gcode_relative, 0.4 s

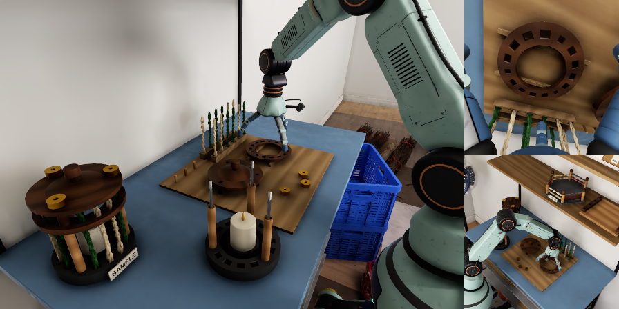R 425 -249 866, 0 1 -100, 17 99 1, 142, tips 0 -101 134, 87 50 134, -87 50 134. Base. Camera 103 558 1258, 44 -77 -47, -87 -50 0

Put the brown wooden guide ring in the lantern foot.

G91 G1 X0.4 Y-0.3 Z-4.1 A0.2 B0.1 C-0.2 S142.1
M100 (thumb) 0.0 3.1 2.2
M100 (index) -2.0 -1.6 2.0
M100 (middle) 1.8 -1.0 1.2
